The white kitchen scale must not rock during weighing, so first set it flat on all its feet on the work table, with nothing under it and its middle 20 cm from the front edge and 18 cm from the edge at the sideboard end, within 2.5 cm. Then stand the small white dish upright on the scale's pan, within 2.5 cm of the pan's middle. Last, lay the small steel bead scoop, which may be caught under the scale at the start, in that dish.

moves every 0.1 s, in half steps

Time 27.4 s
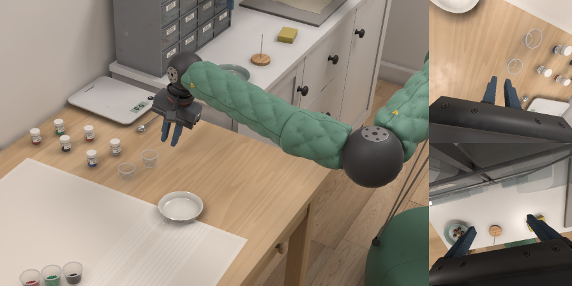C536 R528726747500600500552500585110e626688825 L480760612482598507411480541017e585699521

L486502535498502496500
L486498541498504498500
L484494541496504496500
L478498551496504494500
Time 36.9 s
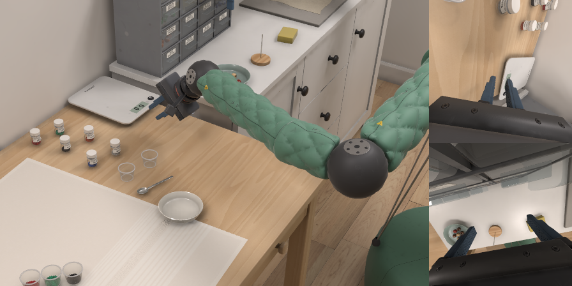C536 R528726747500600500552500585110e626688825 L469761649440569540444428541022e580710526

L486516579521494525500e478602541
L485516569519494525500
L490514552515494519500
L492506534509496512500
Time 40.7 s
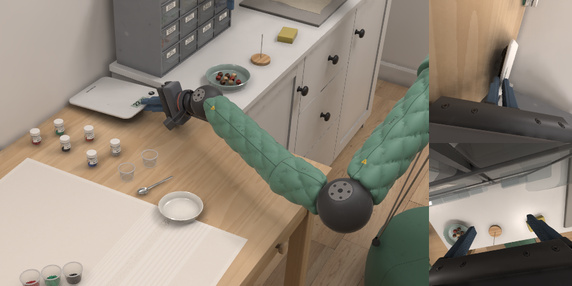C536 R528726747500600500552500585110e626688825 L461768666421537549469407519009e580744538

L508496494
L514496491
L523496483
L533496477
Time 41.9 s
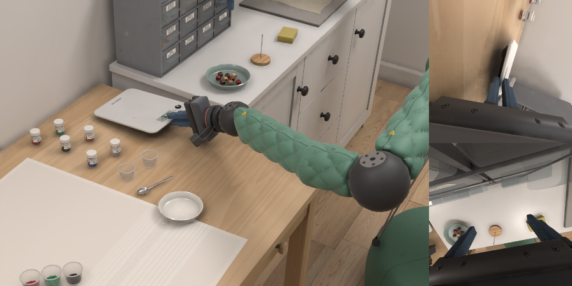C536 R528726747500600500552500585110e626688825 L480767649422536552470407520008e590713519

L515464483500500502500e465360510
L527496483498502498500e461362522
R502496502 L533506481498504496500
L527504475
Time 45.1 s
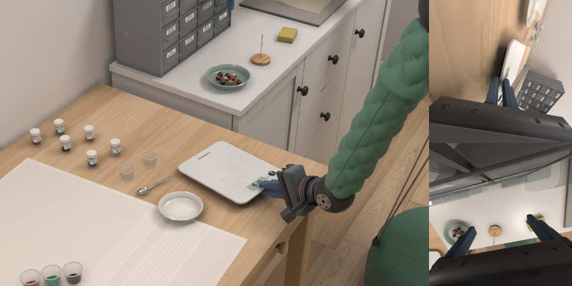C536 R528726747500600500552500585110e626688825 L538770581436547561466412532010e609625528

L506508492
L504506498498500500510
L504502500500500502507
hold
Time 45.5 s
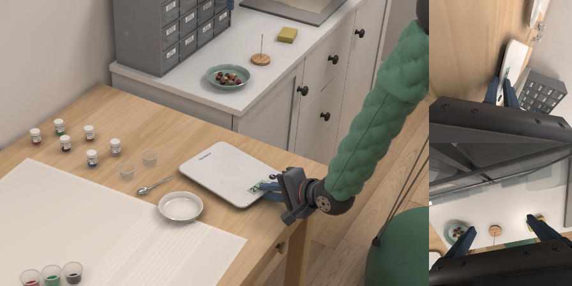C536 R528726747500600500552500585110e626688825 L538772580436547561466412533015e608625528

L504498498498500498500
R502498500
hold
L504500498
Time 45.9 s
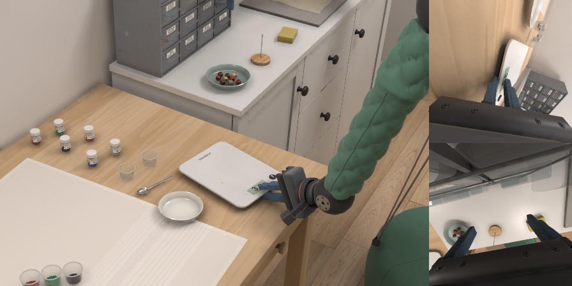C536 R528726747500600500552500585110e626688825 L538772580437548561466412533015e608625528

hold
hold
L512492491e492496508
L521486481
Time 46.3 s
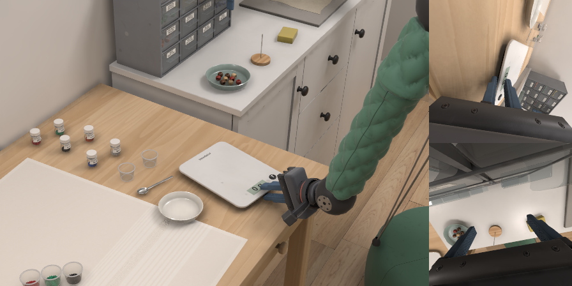C536 R528726747500600500552500585110e626688825 L539771580437548561465412533017e608624529

L521476475498496498500
L515468475498492496500
L501466476498482492500
L489470477499474486500
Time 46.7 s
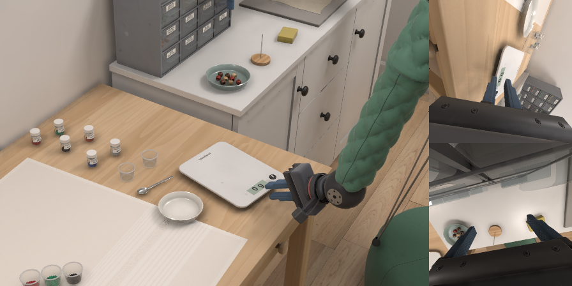C536 R528726747500600500552500585110e626688825 L541765573434552554458414530017e612616532

L479474481499470484500
L473474483497470484500
L471476485497470484500
L470480489497468486500e487478527
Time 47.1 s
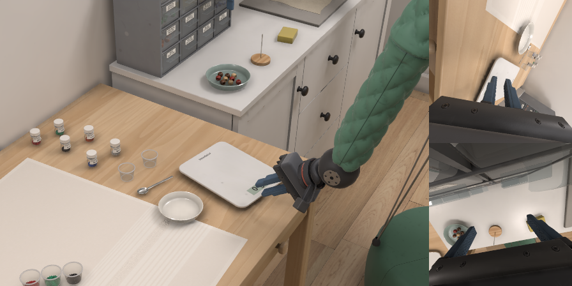C536 R528726747500600500552500585110e626688825 L535761570430561537442421520017e615609537

L468488493499468486500e470480533
L466494498499468484503
L464498502497468484500
L462500504497468484500
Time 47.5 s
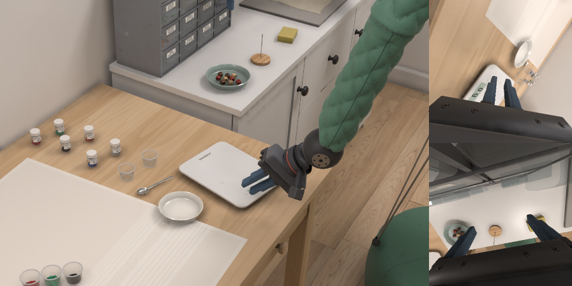C536 R528726747500600500552500585110e626688825 L527761569431570520430429506020e608603547

L464502504499468484500
R504496500 L464500504499468484500
L464500504497470486500
L464502506497470484500
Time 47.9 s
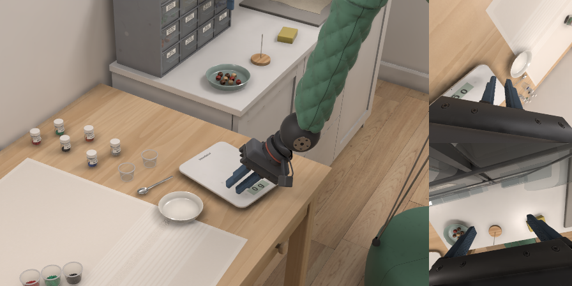C536 R528726747500600500552500585110e626688825 L518762570437578503422438490020e594598564

L464502506497468484500e426496595
L466502506497468484500e434502589
L466502504499468484500e436504595
L468500505499470486503e438508593
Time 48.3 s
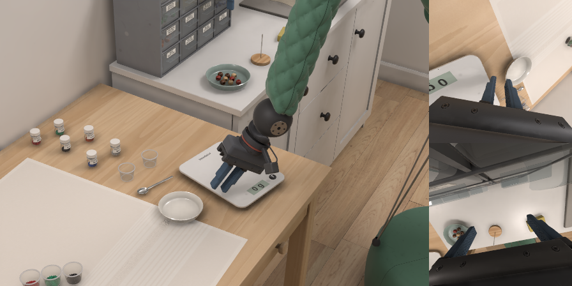C536 R528726747500600500552500585110e626688825 L510763571449585488420448471020e582596583

L474498507499476488500e453512564
L480498505498480490500e468514533
L484498501498482492500e475516519
L486498501498486494500e475516517
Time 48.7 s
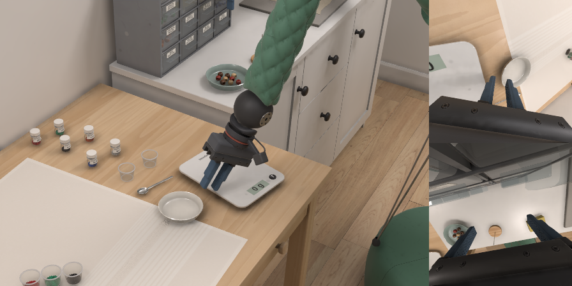C536 R528726747500600500552500585110e626688825 L505764572457588480421453461023e577597591

L490498504500488496500e475516517
L496496504500492498500e479512517
Le481510515
hold
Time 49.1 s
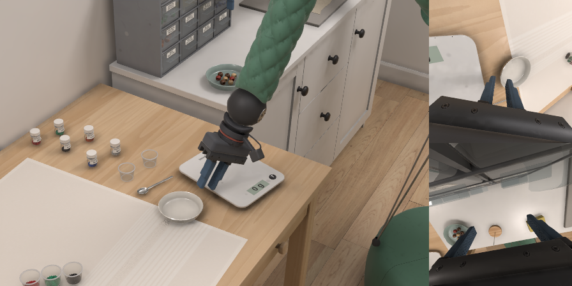C536 R528726747500600500552500585110e626688825 L504764573460589478422454457023e576598591

hold
hold
L502496500
L500498500
L498504498
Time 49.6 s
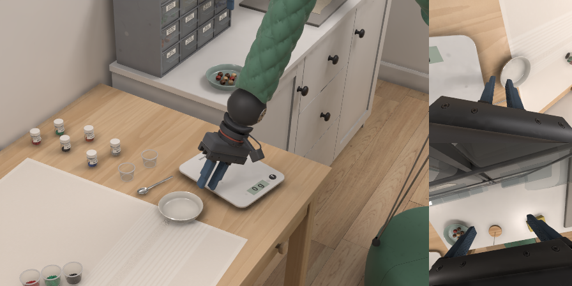C536 R528726747500600500552500585110e626688825 L504764573460589478422454457023e576598591

L496512494
L495518488500502498500
L491524488
L490526490
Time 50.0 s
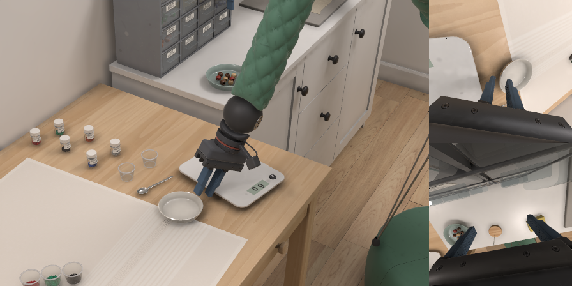C536 R528726747500600500552500585110e626688825 L502769571461589479421455458023e573602589

L492522494
L494514496
L496508498
hold
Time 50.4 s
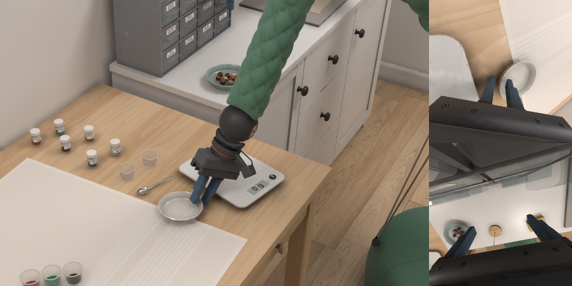C536 R528726747500600500552500585110e626688825 L500773570461589479421455458023e570606587

hold
L502496498500500502477
hold
L502498500
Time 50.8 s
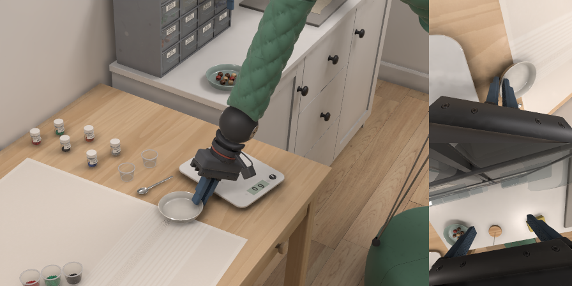C536 R528726747500600500552500585110e626688825 L499773569460589479422455458005e570606585

hold
hold
hold
hold
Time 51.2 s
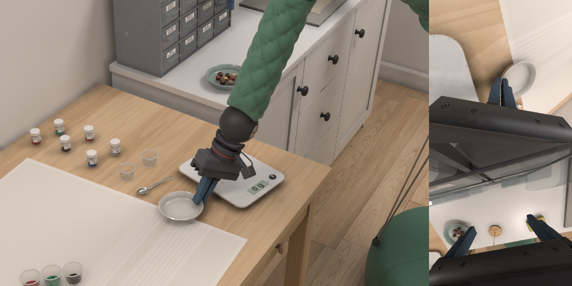C536 R528726747500600500552500585110e626688825 L499773569460589478422454458004e570606585

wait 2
L502496500
L502490500
L504482500
L504476500
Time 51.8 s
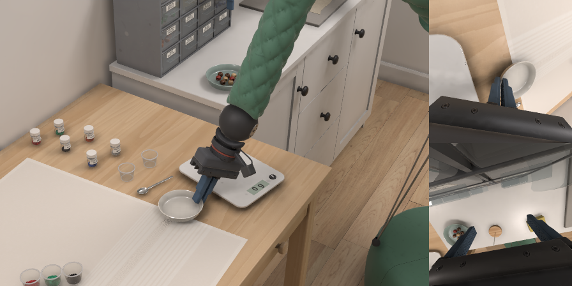C536 R528726747500600500552500585110e626688825 L500771569460589479422455458004e571605586

L504464500
L502454500
L502456502e498484546
L502468500e495492530
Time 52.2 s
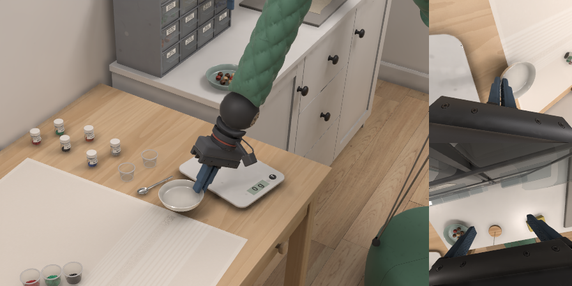C536 R528726747500600500552500585110e626688825 L500764570460589479422455458004e574599592

L502482498e491502516
Le485508511
Le483512513
Le481512515
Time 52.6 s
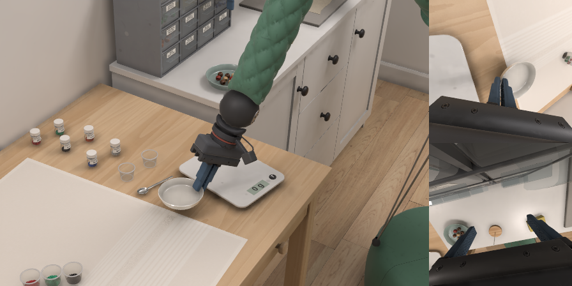C536 R528726747500600500552500585110e626688825 L499763569460589479422455458004e575598591

Le481512517
Le481510515
hold
L508496506
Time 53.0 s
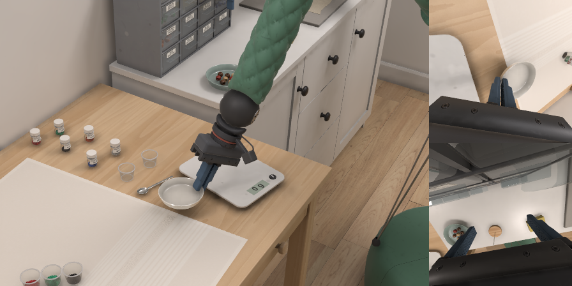C536 R528726747500600500552500585110e626688825 L500763570460589479422455458004e575598592

L513496515e487508511
L523494529e498504498
L534492544e507504480
L545492558e516506457
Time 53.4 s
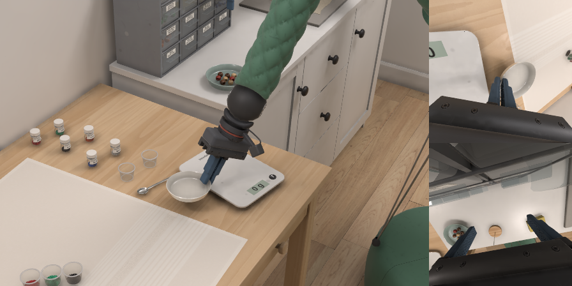C536 R528726747500600500552500585110e626688825 L505762577460589478422454458004e579597588

L551494566e519514435
L555496571e522528417
L555496573e520542407
L555494573e519558397
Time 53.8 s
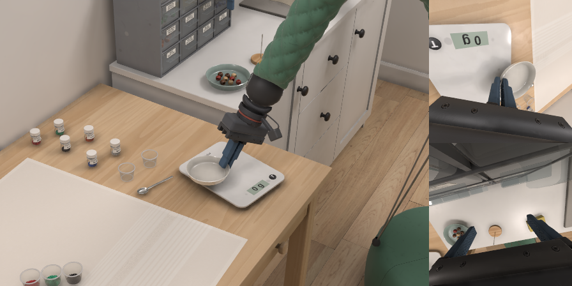C536 R528726747500600500552500585110e626688825 L516762592460589478422454458004e587601568

L551494570e506560414
L545500562e486548455
L538506552500500500500e472536489
L526516535
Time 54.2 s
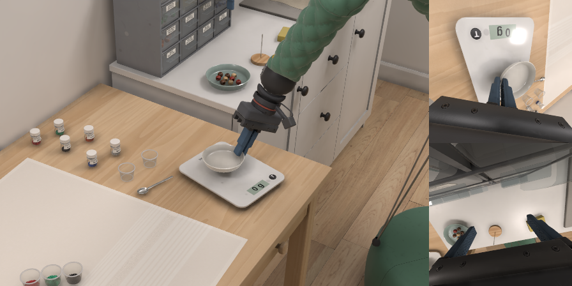C536 R528726747500600500552500585110e626688825 L525763605460589478422454458004e588609556

L515524519
L510526508
L506522502500500500513
L504510500
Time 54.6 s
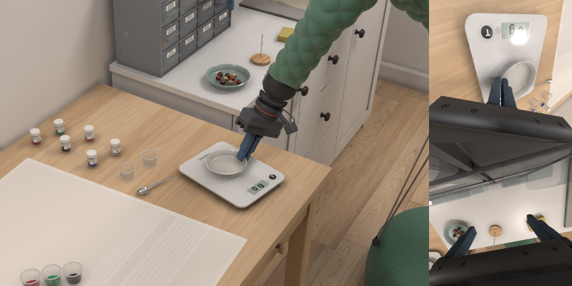C536 R528726746500600500552500585110e626688825 L526769606460589478421455458004e584615554

L502498500
hold
hold
hold
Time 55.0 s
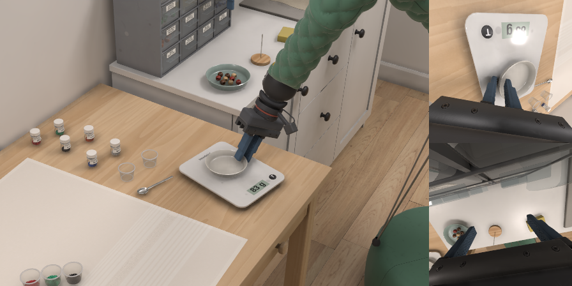C536 R528726747500600500552500585110e626688825 L526769606460589478421455458017e583616554

hold
hold
L508484504
L514470507
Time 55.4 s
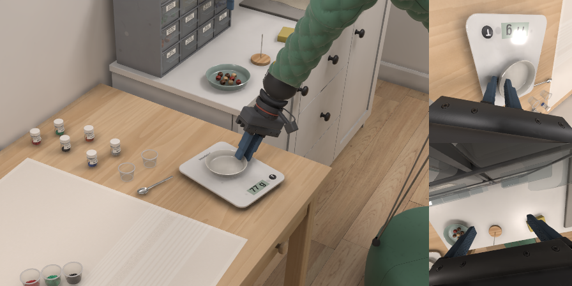C536 R528726747500600500552500585110e626688825 L526767607460589478422455458017e584615554

L516452509
L510446506500504498500
L494458502498516494500e518474511
L476478495498526490500e508498494
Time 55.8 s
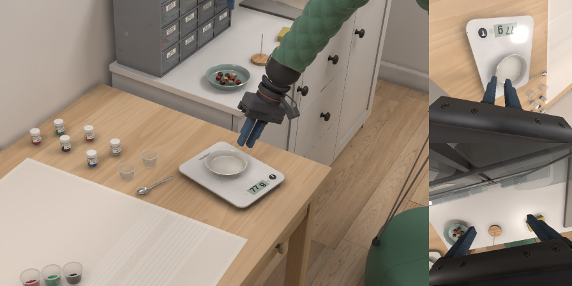C536 R528726747500600500552500585110e626688825 L527758608461590481417457464017e591606557

L461496486499530488500e494514490
L451502482499532488503e489526481
L449504482499534488500e480522493
L451504482499534488500e473510515
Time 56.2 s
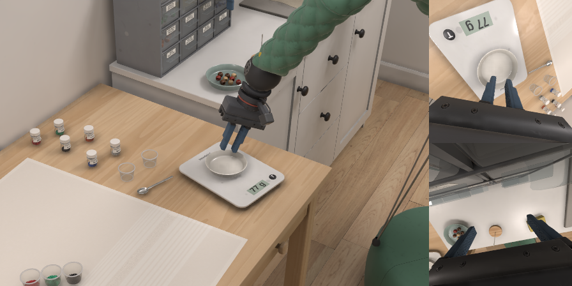C536 R528726746500600500552500585110e626688825 L516759604467594489407465486020e591609553

L449502482497534488500e467508525
L449500482497534488500e467520511
L449502480499534488500
L449504478499534486500
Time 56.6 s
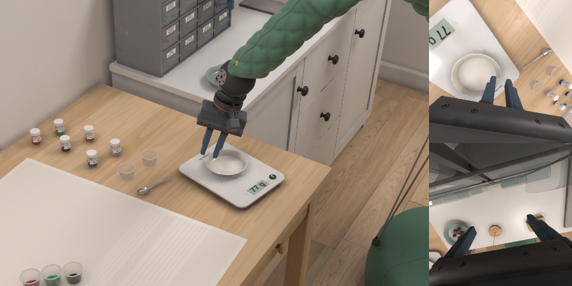C536 R528726747500600500552500585110e626688825 L504761600474596495404475510020e588610555

L451504480499532488500
L449500482499534488503
L449500482499534488500
L451502480497534488500e470580465
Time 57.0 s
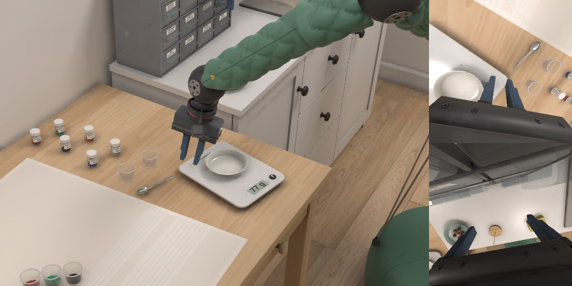C536 R528726747500600500552500585110e626688825 L492762595483599499407484534023e586624544

L451502480497534488500e465578474
L451502480499534488500e465580478
L451502480499532488500
L451502480496532490500
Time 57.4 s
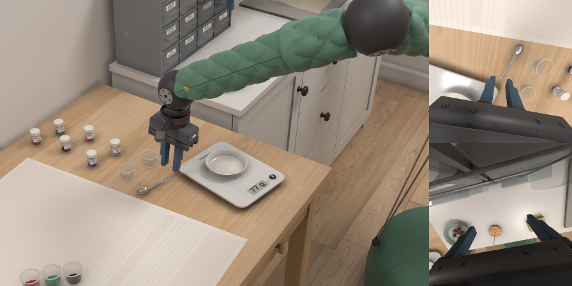C536 R528726747500600500552500585110e626688825 L481764591493600501417494556023e581638539

L453500482496530490500
L461500482498528490500
L471498487500522494500
L482498491500514496500
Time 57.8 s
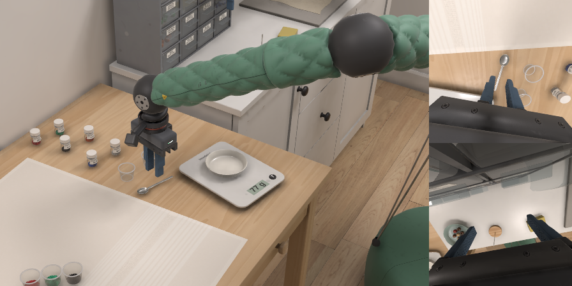C536 R528726747500600500552500585110e626688825 L473765587500600501429499570023e576649538

hold
L502496498
hold
hold
L502502498e481504517
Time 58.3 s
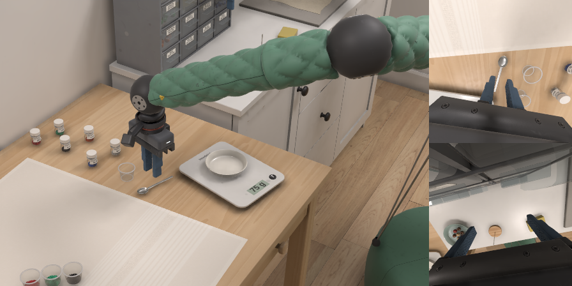C536 R528726747500600500552500585110e626688825 L472765587500600500430500571023e575650538

L502508498
L502518496498502502500
L502526494498504502500
L504530494
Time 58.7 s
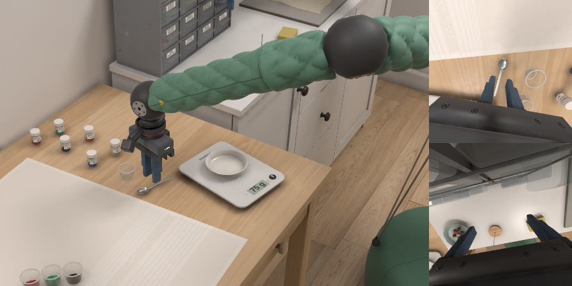C536 R528726747500600500552500585110e626688825 L472769586500600499431500572023e573651539

L504528498
L504522500
L504512500
hold
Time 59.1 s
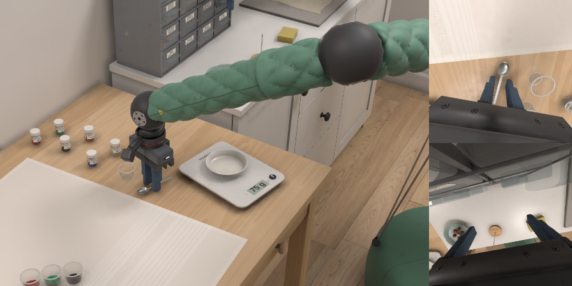C536 R528726747500600500552500585110e626688825 L472775586500600499431500573023e572654539

L504496500
L502494500500500500477
hold
hold
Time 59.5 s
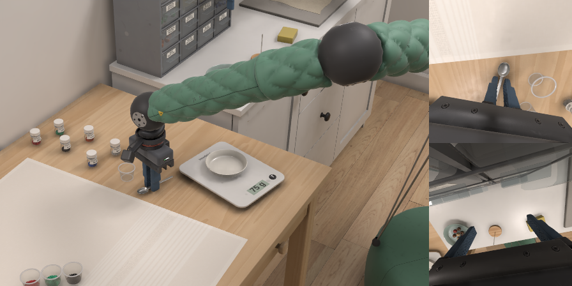C536 R528726747500600500552500585110e626688825 L472775586500600499431500573005e571654539

hold
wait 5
L504490500
L504486500e489500512
L504478500e489498512
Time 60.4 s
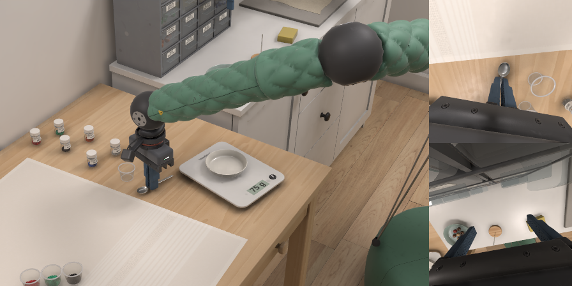C536 R528726747500600500552500585110e626688825 L472775586500600499431500572005e572654539

L504468500e492496510
L504458498e496492508
L504450498e500490506
L504454500e498492506
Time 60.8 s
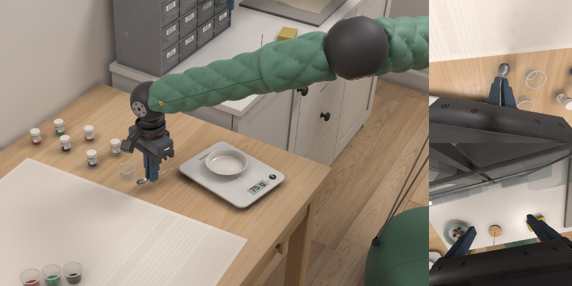C536 R528726747500600500552500585110e626688825 L472767586500600500431500573005e574650539

L504464500e494496508
L504478498e490500510
Le485506511
hold
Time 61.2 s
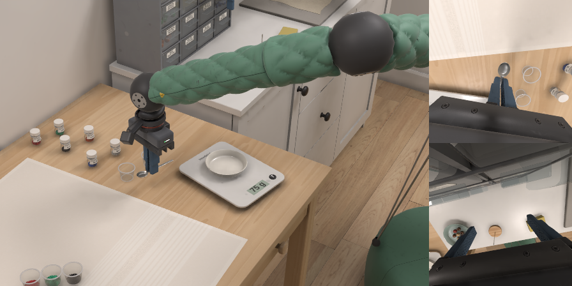C536 R528726747500600500552500585110e626688825 L472763586500600499431500573005e575649538

hold
L514494505502500500500
L528492509502500498500
L545488516504500496500
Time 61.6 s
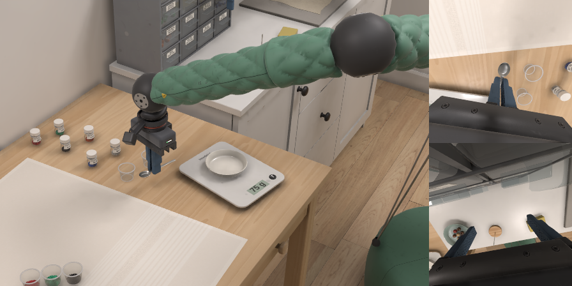C536 R528726747500600500552500585110e626688825 L474763586501600500431500572005e577648537

L563486523506500494500e512498491
L583486530508500492500e521490487
L597484534508500490500e525486485
L602482537509500488500e527486485
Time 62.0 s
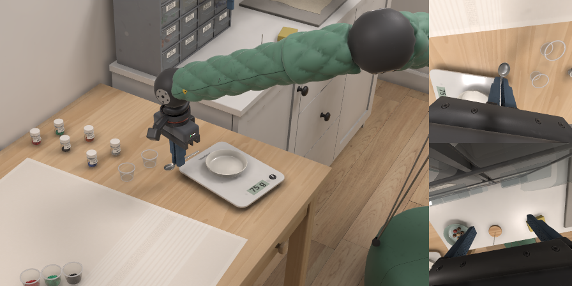C536 R528726747500600500552500585110e626688825 L490761592505600506431500572005e584643533

L604484537509500488500e527486487
L598488537509500488500e523488489
L587490532508502490500e516494491
L569504525508502492500e506508490
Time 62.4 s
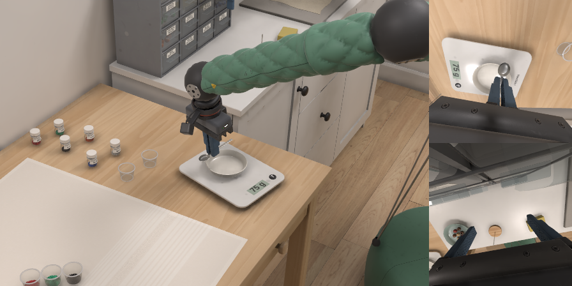C536 R528726747500600500552500585110e626688825 L510758600513598512431500572005e592637530

L549516518506500494500
L528526511
L516530505
L510528502
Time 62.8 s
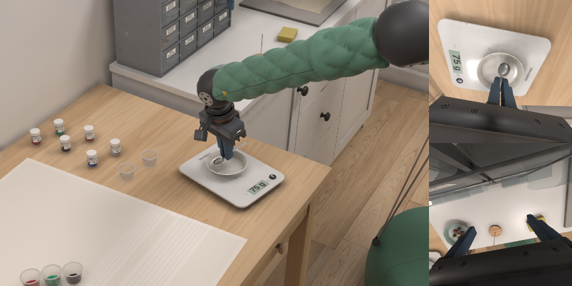C536 R528726747500600500552500585110e626688825 L517764602515598515431500572005e593639529

L506522500500500500517
L504510500
Le486514503
hold
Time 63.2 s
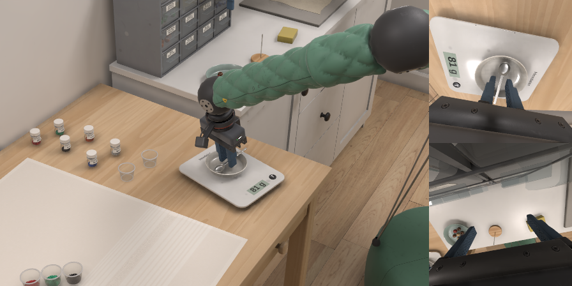C536 R528726747500600500552500585110e626688825 L518768602516598515431500572022e591641529

L502496502
hold
hold
hold
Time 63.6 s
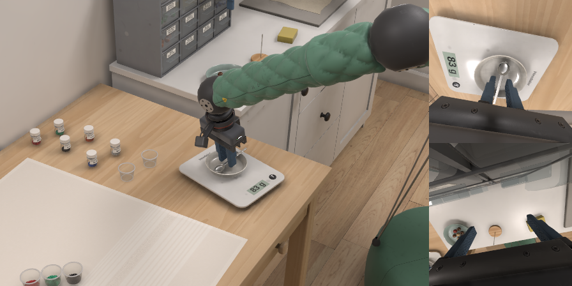C536 R528726747500600500552500585110e626688825 L518768603515598515431500572022e591641529

hold
L502484498
L500470496
L498454492
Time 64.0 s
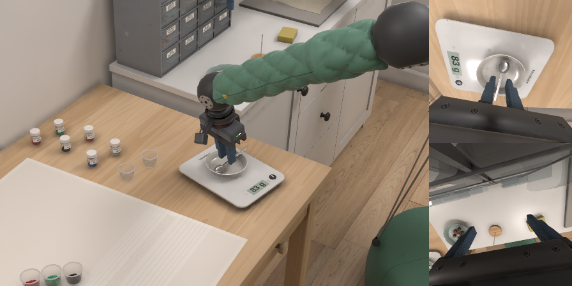C536 R528726747500600500552500585110e626688825 L517764602515598515431500572022e592639529

L496444490500500500519e508488500
L491436482e510484502
L485434471500500500540e512486501
L478432461500500500533e512492497
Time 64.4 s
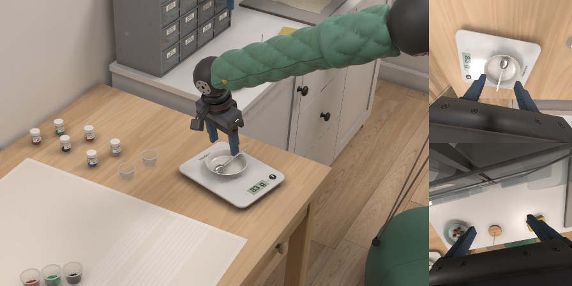C536 R528726747500600500552500585110e626688825 L514751597515598515431500572071e598633529

L472426453500500500539e512492497
L474430453e508494498
L478436457500500500516
L485454469
